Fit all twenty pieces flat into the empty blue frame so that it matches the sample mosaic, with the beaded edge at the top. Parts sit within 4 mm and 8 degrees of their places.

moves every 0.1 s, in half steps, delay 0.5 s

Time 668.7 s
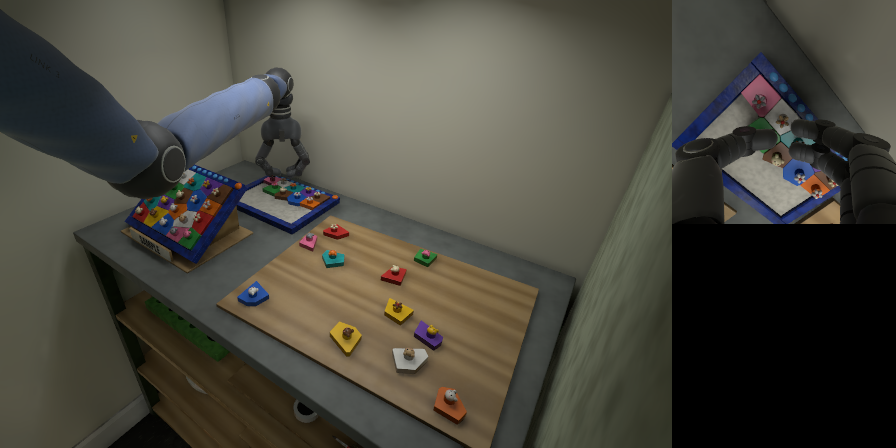C532 R465626513500600500599500512014t500481659i515517660m485517660e426563386

R559498389498530501500
R559500389498530501500
R559500389498530499500e513530432
R559498389498532499500e512526432
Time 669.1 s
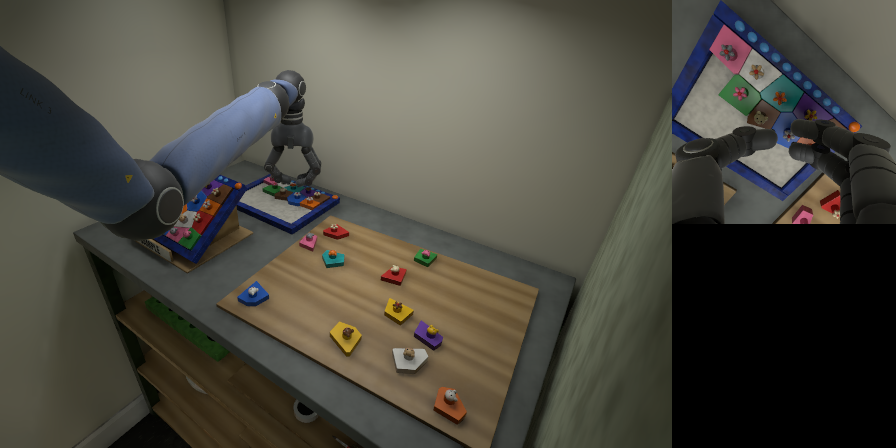C532 R476625493500600500600500493014t500481659i515517660m485517660e429574370

R559498389498532501500e516522433
R559498389498532501500e518518434
R561500388498530501500
R559500389498530499500
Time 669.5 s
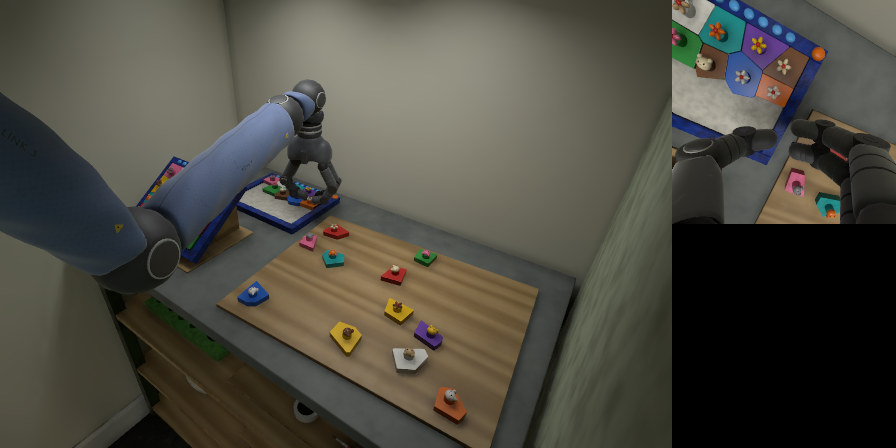C532 R489625470500600501596500471014t500481659i515517660m485517660e431583353

R559500389498530499500
R557498390498530501500
R560496391498532501500
R560498391498532499500
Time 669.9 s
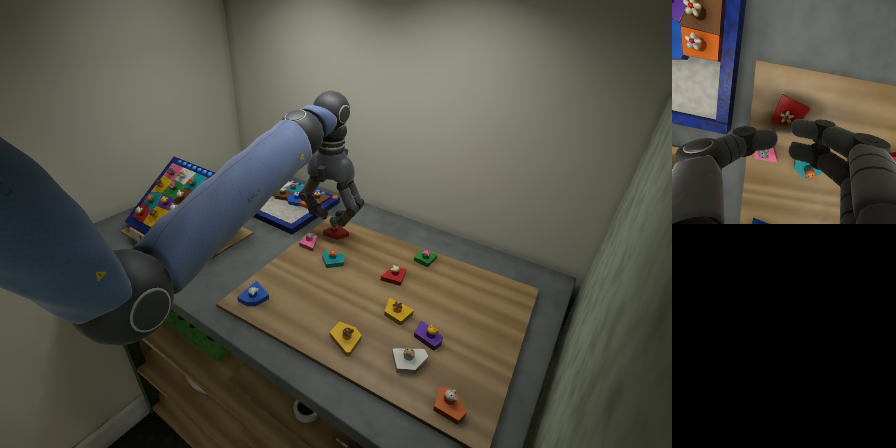C532 R502625446500600501586500450014t500481659i515517660m485517660e433588338

R557498390498530499500
R557498390500530500500
R559496389500530500500
R560498391498530499500
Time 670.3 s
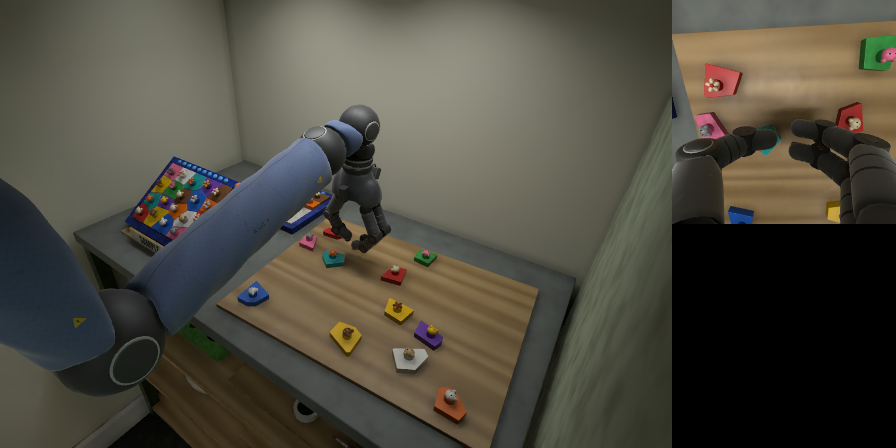C532 R515625422499600501573501431014t500481659i515517660m485517660e435591324

R556500398498528499500
R548504409498526499500
R539508426498520499500
R528512446498514499500
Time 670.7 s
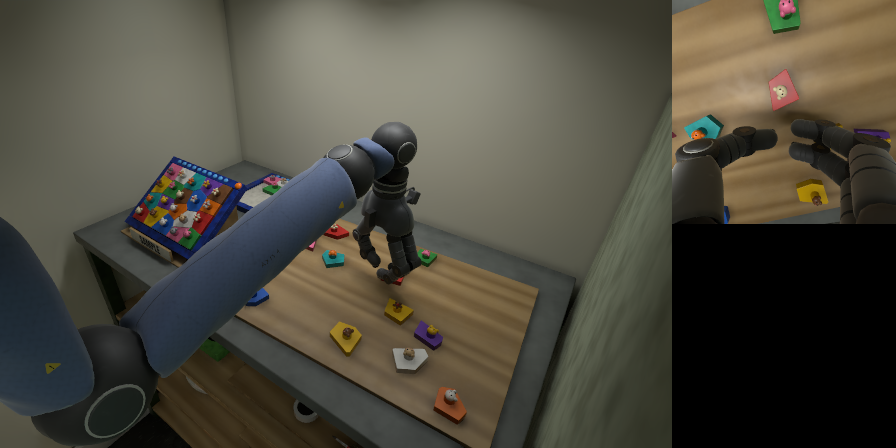C532 R527625399499600501555501417014t500481659i515517660m485517660e436592313

R517512464498510499500
R509506481
R502502491500502500500
hold
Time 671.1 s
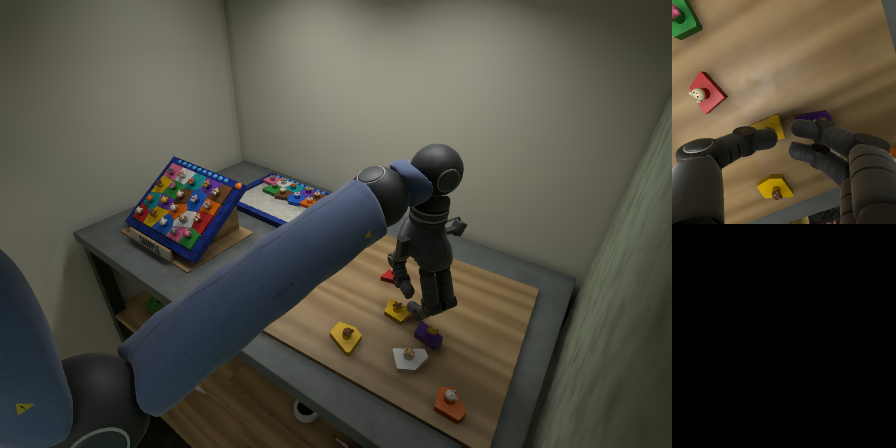C532 R540627376500600501536501407014t500481659i515517660m485517660e438592305

hold
hold
hold
hold
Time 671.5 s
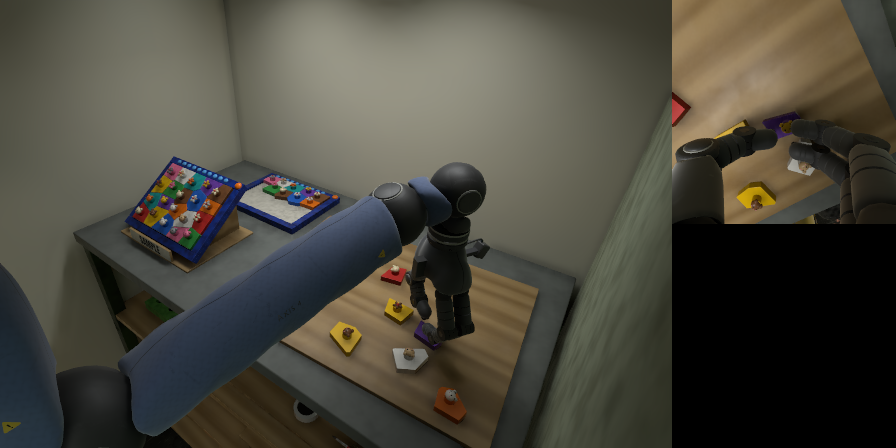C532 R543629371500600500532500405014t500481659i515517660m485517660e438592303

R502502499t500497500i500504500m500504500
R506508498500498500500
R504516499i500503500m500503500
R500520500
R498518499
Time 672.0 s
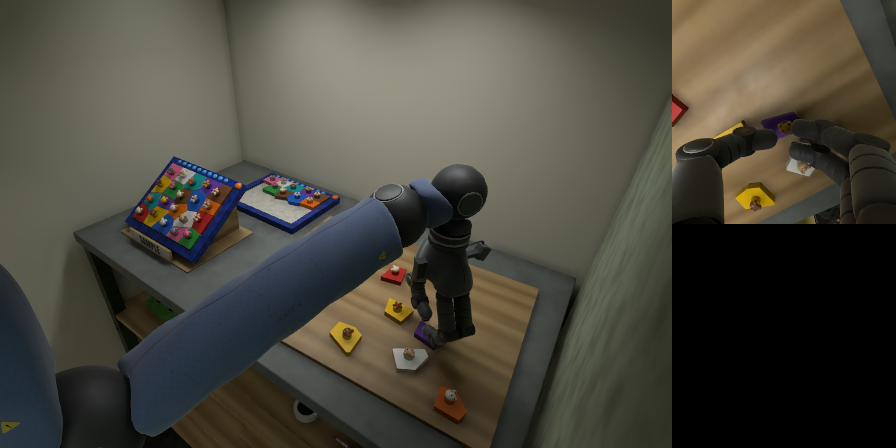C532 R543629371500600500531500405014t500481659i515517660m485517660e438592303

R497512497
R497506497
R498502499
hold
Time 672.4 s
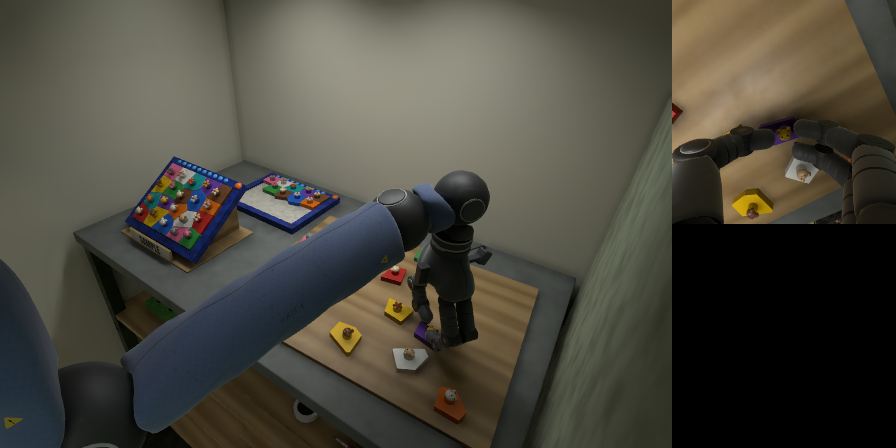C532 R544633371499600500532500405020t500478658i515521660m485520660e437592305

hold
hold
Rt500506500i500495500m500495500
R498498499
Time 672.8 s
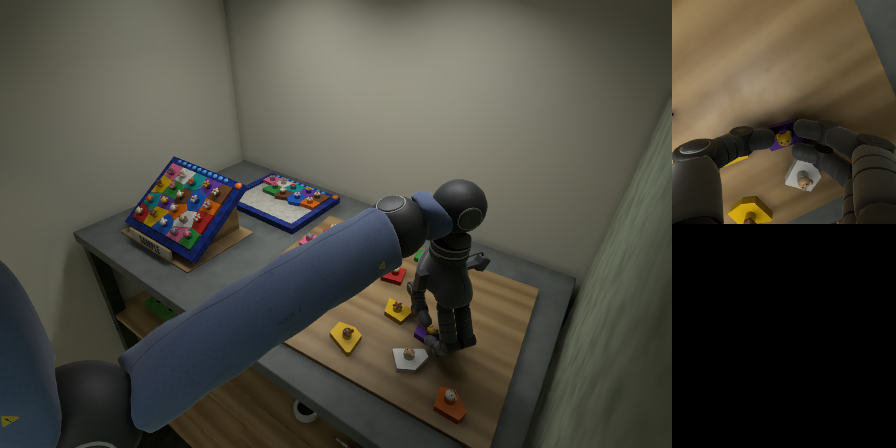C532 R544635371500600500532500405020t500478658i515520660m485520660e437592305

hold
Rt500498500i500496500m500495500
Ri500496500m500495500
Ri500496500
Ri500496501m500496501
Ri500496501m500496501
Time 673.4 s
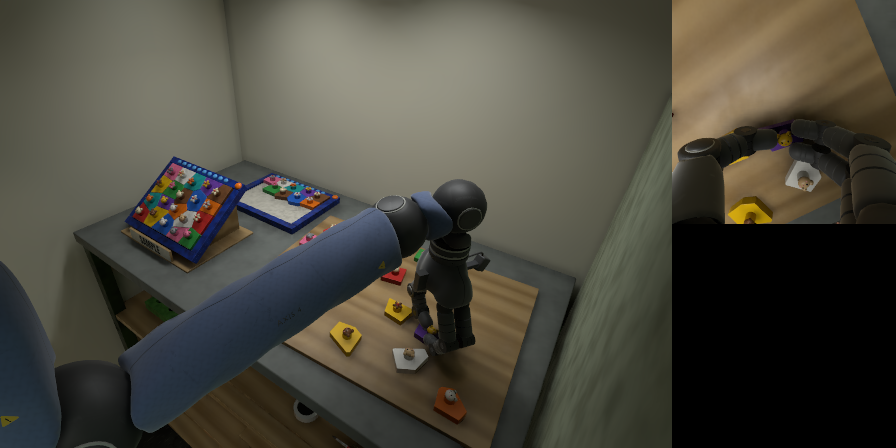C532 R544635371500600500532500405010t500483658i515516660m485516660e437592305

Ri500496500m500499500
Rt500502500i500500499
Rt500504499i500500499m500499499
Ri500499499
Rt500504499i500498499m500497499
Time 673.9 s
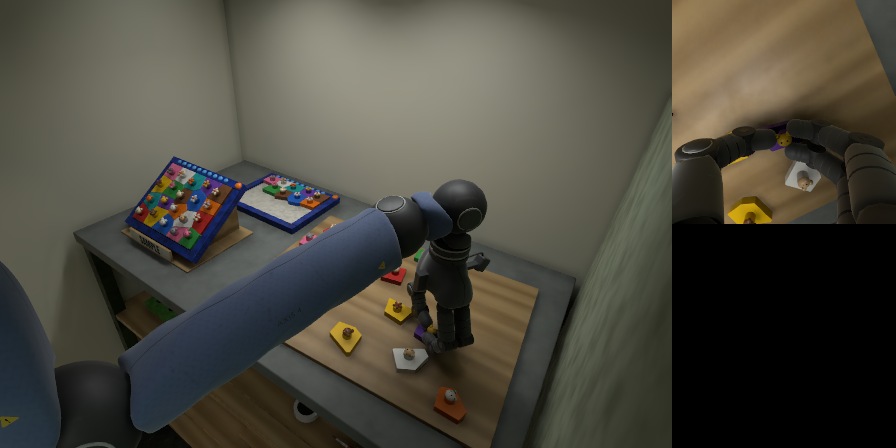C532 R544635371500600500532500405008t500480658i515511660m485511660e437592305

Ri500497499
R498496499
hold
R498492499
R498486499i500499500m500499500
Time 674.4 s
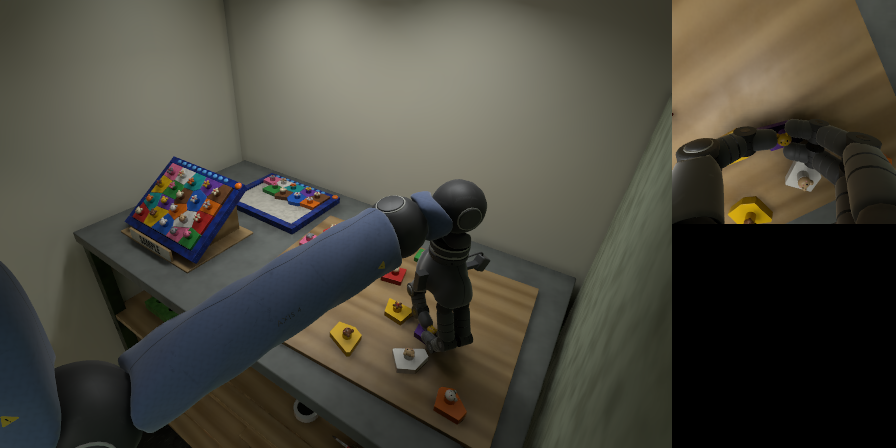C532 R544635371499600500532500405004t500482658i515510659m485509659e437592305

R499478498t500502499
R498474499
R496470501m500498499e506498505
R493466506
R486466517500498500500
R477470528
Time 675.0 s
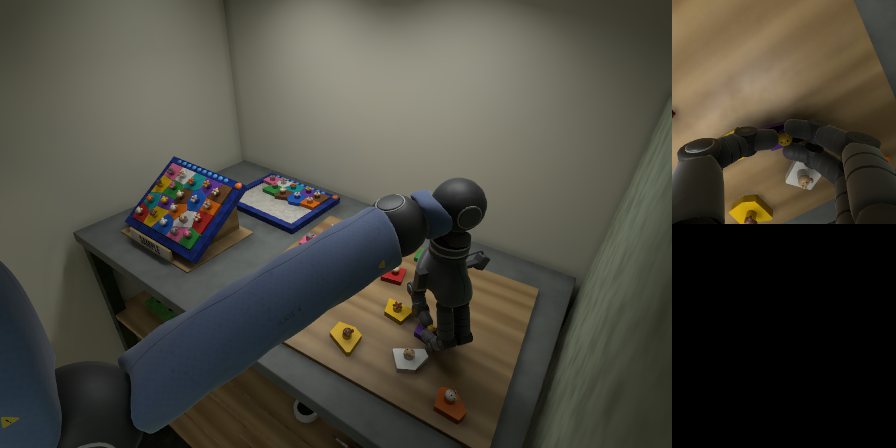C532 R544633371500600500532500405004t500483658i515510660m485510660e437592304

R463478546500498500500
R449488567500496500500
R435496585500494500500
R428496596500494500500
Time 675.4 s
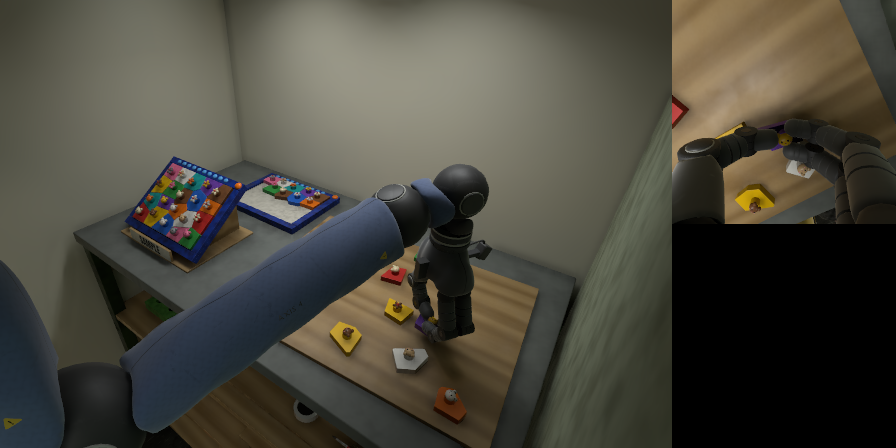C532 R543627372500600500532500405004t500483658i515510660m485510660e438592304

R425496601502494501500t500503499i500497499m500497499
R424496603502494501500
R422496604502494501500t500504499
R421496602502494501500t500503499
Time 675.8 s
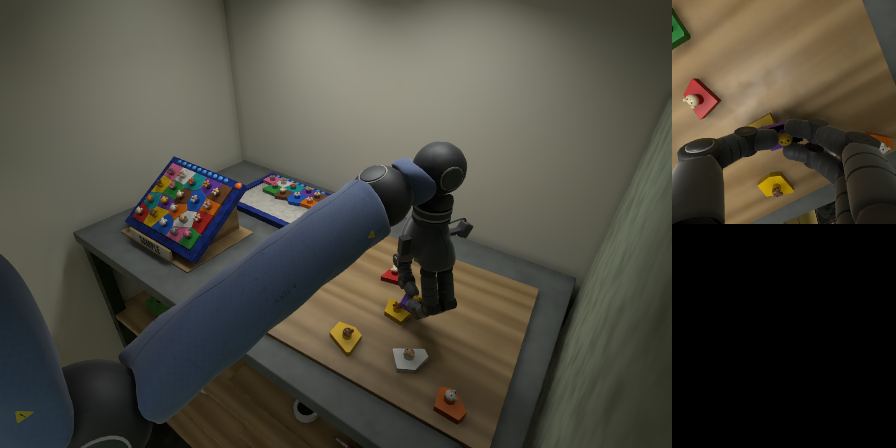C532 R532624387500600499535499406004t500483658i515510660m485510660e438592306

R422496604502494501500
R424496603502494499500t500503498
R422496604502494499500
R422496604502494501500
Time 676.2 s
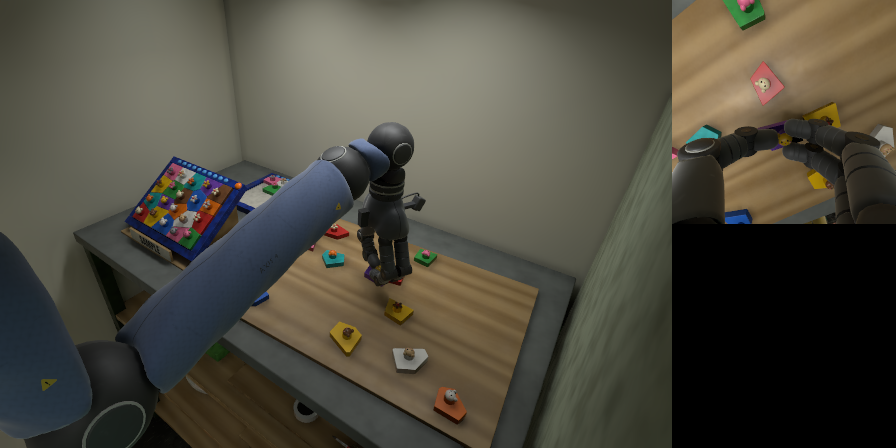C532 R517625409500600499539499408004t500483659i515509660m485509660e438591314

R422494604502494501500
R422494604502492501500
R424496603502492501500
R424496603502494501500
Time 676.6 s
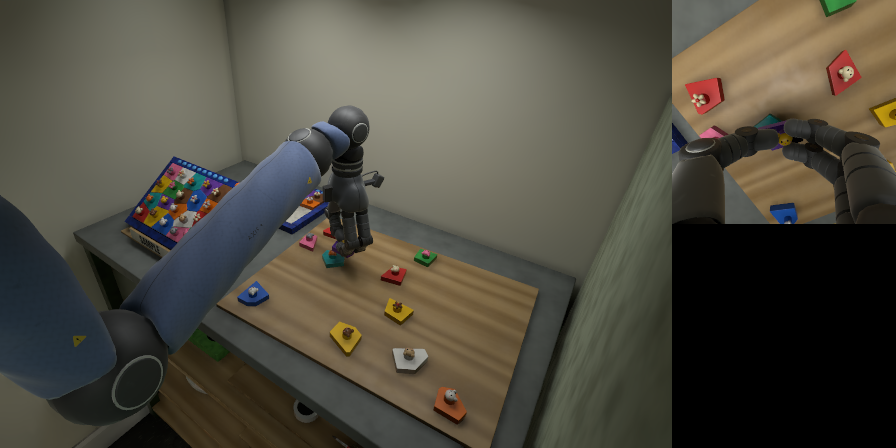C532 R502625429501600499543499410004t500483659i515509660m485509660e437590325

R421494602502494499500
R421494602502494499500
R423496601502494501500
R424496603502494501500
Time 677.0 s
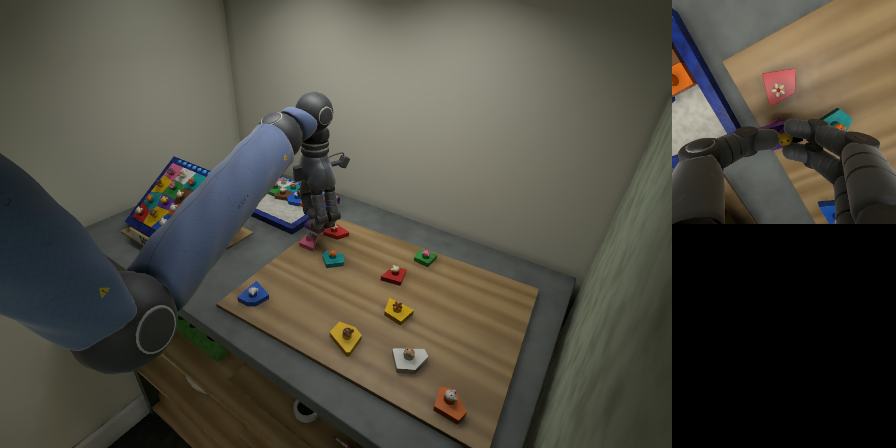C532 R484625455500600499548499412003t500483659i515509660m485509660e434586340

R428496596502494499500
R435498585502494499500
R449500567
R462502549
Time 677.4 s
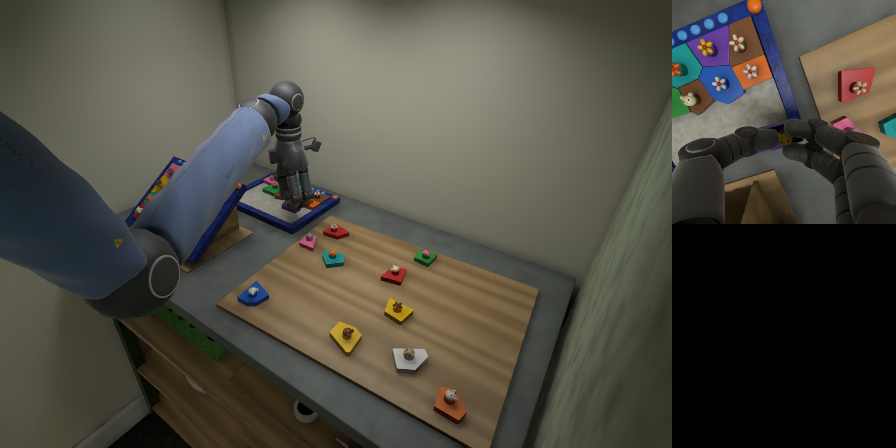C532 R468625478500600499552499415003t500483659i515509660m485509660e430581358

R473502531504498501500
R484502515
R493504506502500499500t500503499
R498510501t500502499i500498499
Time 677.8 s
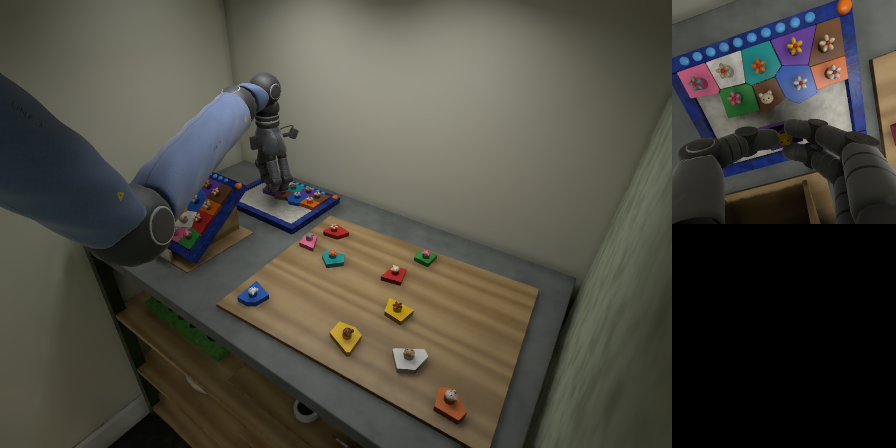C532 R456625495500600499555499417003t500483659i515509660m485509660e423573373

R498514499
R498512499
R498506499
hold
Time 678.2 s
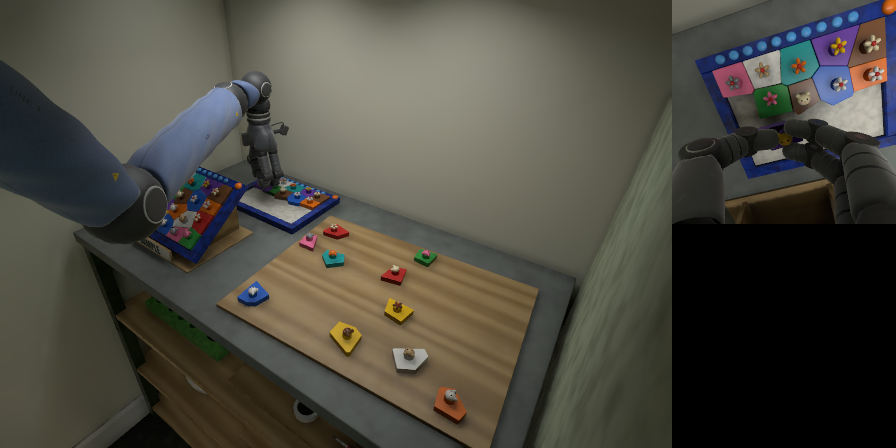C532 R451626501500600500556500417003t500483659i515509660m485509660e420572377

hold
hold
hold
hold
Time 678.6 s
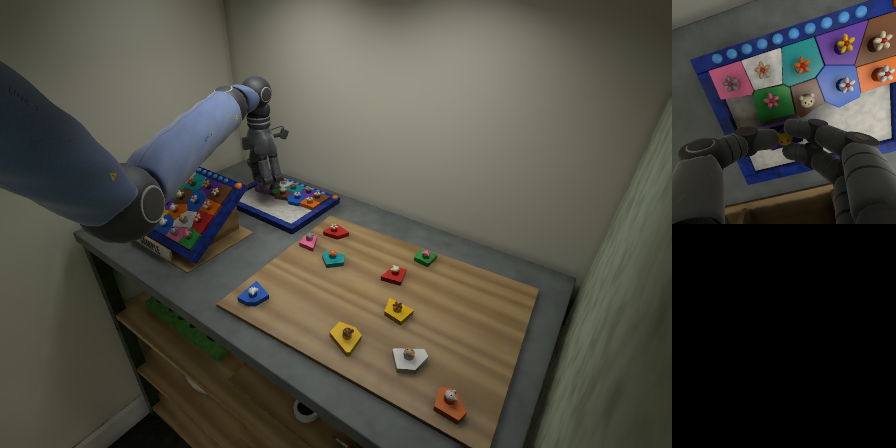C532 R451630501500600500556500417004t500483659i515509660m485509660e419572377

R499498498500498500500
R503500497498496501500
R501502498
R500504500
R498506499
R499506498
